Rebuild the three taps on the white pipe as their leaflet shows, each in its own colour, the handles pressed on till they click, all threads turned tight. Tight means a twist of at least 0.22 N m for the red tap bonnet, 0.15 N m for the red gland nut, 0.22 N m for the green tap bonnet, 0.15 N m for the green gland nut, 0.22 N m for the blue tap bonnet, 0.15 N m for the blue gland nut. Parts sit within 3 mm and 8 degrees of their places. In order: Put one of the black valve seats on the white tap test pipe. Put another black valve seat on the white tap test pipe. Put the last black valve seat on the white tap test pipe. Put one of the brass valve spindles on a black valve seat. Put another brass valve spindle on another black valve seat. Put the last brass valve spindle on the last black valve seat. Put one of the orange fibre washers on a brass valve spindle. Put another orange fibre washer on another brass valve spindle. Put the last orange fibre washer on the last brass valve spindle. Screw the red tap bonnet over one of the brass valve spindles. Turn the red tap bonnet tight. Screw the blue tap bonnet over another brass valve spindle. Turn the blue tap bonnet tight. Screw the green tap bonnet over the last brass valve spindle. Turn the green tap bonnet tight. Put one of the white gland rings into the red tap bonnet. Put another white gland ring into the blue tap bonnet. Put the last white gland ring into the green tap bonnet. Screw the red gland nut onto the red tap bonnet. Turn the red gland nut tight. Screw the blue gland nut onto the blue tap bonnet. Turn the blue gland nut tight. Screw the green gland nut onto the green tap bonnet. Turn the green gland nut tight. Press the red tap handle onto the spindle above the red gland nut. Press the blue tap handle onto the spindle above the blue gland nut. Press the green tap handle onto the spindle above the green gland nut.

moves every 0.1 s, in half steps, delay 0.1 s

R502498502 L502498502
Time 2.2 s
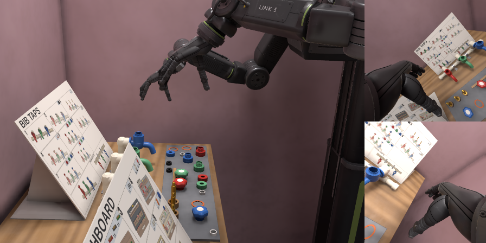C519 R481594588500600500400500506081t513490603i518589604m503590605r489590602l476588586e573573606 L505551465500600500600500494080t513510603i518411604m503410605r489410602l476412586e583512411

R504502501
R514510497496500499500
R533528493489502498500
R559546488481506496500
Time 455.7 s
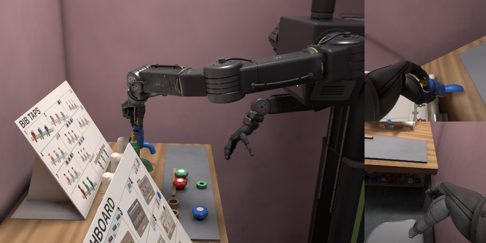C519 R560646582508584447412531536081t513490603i518589604m503590605r489590602l476588586e651587598 L468606545500600497547498412035t514484604i520436606m505438606r492466550l482466544e529550474

L505498503504374501500l500501502
L500498502503364504500r500500502l500500501
L498496500503356504500t500496500i500505500m500504500r500500503l500500503
L498496500501352504500t500495500i500507500m500506500e494506593
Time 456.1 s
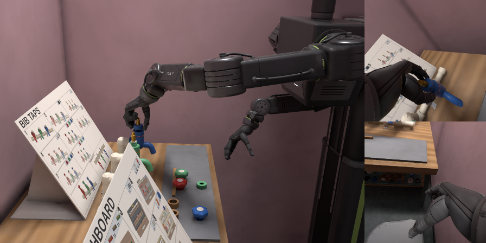C519 R560646582508584447412531536081t513490603i518589604m503590605r489590602l476588586e651587598 L469606545502600499593498463034t513484604i520437606m505437606r492466553l482467548e529547472

L500494500501360504500t500495500i500507500
L502494500499400504500t500501500i500507500m500506500
L504496499498444502500t501500500i500508500m500506500
L504498499i500502499m500506500
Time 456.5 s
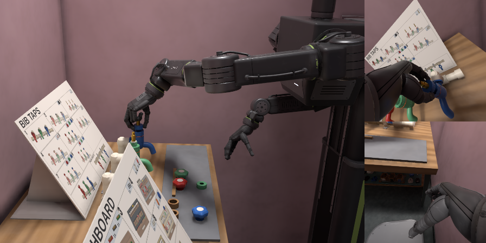C519 R560647582508584447412531536081t513490603i518589604m503590605r489590602l476588586e651587598 L469605545500600501595500532027t511483605i520444606m505444606r492466555l482467550e528548486

Lt502494499i499505498m500502498
Lt502486497i499507497m500504497r500500498l501500498
Lt503479495i498511497m500508496
L504498499500524500500r500500497e496486480
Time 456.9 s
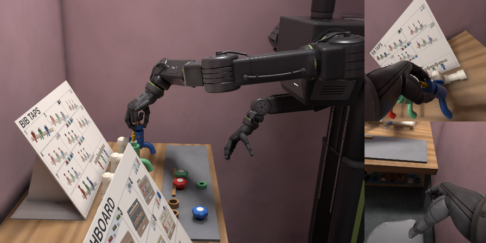C519 R560647582508584447412531536081t513490603i518589604m503590605r489590602l476588586e651587598 L469605545500600500593500537025t511482604i520445606m505445605r492466554l482467550e529548488

L502498500500562500500i498512496m499509496l500500498
L502498500500596500500r500500498e496478427
L502498500500616500500r500500498l500500498
L504498499500622500500r500500498l501500498
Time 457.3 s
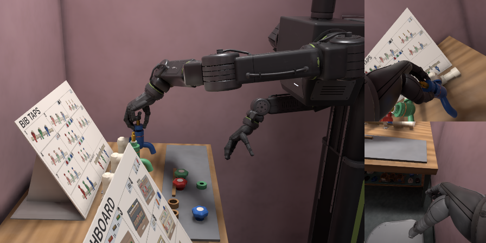C519 R560646582508584447412531536081t513490603i518589604m503590605r489590602l476588586e651587598 L469606546500600500600500503023t512482604i520445606m505445605r492466552l482467547e528546482

L504498499502626500500
L504498499502626500500t502482495m500508497r500500498l500499498
L504498499502624500500
L504498499502624502500
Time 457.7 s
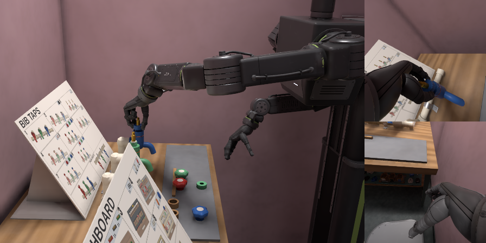C519 R560647582508584447412531536081t513490603i518589604m503590605r489590602l476588586e651586598 L469606546501600498578498438023t512481604i520445606m504445605r492466550l482466545e529545472

L502496500504624501500t501483496i498514496m501509497r500499498l500499498
L504498499504602501500
L504498499506566499500t498484496i498514496
Lt498492498i499506498m500503499r500500501l500500501
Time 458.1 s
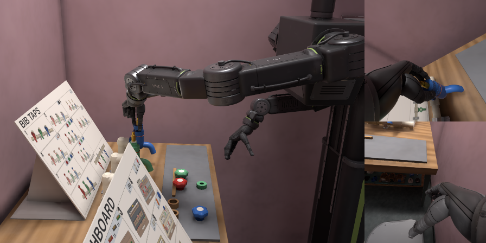C519 R560647582508584447412531536081t513490603i518589604m503590605r489590602l476588586e651586598 L469606546500600499526499404023t516481605i521444606m505446605r492466548l482465543e530552476

L505498497502510500500t498500500i500499500m499499500
L505498497500478500500t498501500i500499500m499498500r500501501
L504498497498438500500t498501500i500498500m500498500e501474453
L502498498498402500500t499502500i500498500m500498500
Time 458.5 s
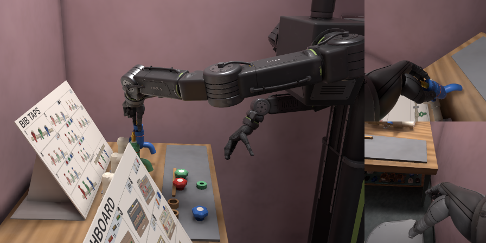C519 R560647582508584447412531536081t513490603i518589604m503590605r489590602l476588586e651586598 L469606546500600500525500403026t515482605i521442606m504444605r492466549l482465544e530553478

L504498497500384500500t500503500i500497500m500497500
L504498499502378502500t499504500i499494500m500494500r500500503l500500501
L504498501504376501500t499501500i499496499m501495500l501502504
L502498502505376503500r500501503e493478536
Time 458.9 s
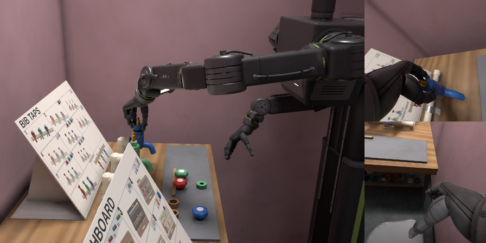C519 R560646582508584447412531536081t513490603i518589604m503590605r489590602l476588586e651587598 L469606545501600498577498436034t514485605i520438606m504439605r492467550l482465545e529545471

L500496502503374504500t499498500i500503499m501500500r500500504l501502504
L498496500501374504500t499494500i500505500m500505500r500500504l500500503
L498496500498374502500t499494500l500500502e500522594
L502496500498398502500t500495500i500504500m500505500
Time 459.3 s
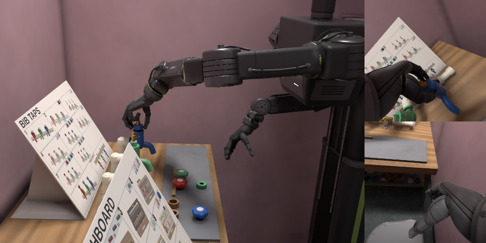C519 R560646582508584447412531536081t513490603i518589604m503590605r489590602l476588586e651587598 L469606545501600500600499500030t513483605i520440605m505440605r492467555l482467550e528543479

L504498499498434500500t501499500i500505500m500505500
Li500505500m500505500
Li500503500m500501500
Lt502489498i500502499m500502498r500499499l500500499
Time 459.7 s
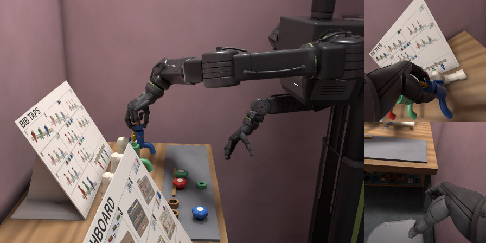C519 R560647582508584447412531536081t513490603i518589604m503590605r489590602l476588586e651587598 L469605545500600500593500536026t512483605i520444606m505444606r492467555l482467550e528546489

Lt502482496i499505498m500505497r500500498l500500498
Lt502478494i499508497m500508496r500500497
Lt502480495m500509497l501500498
L502498498500530500500r500500498l501500498
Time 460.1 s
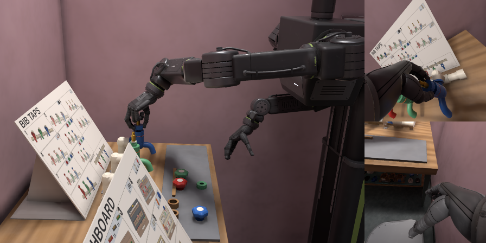C519 R560647582508584447412531536081t513490603i518589604m503590605r489590602l476588586e651587598 L469606546500600500593500537024t511480604i520444605m506444605r492467553l482467548e528546489

L502498498500574500500m499509497r500500498
L502498498500586500500r500500498l500500498
L502498498502564502500
Lt497481495i498509498r500500498l500500498
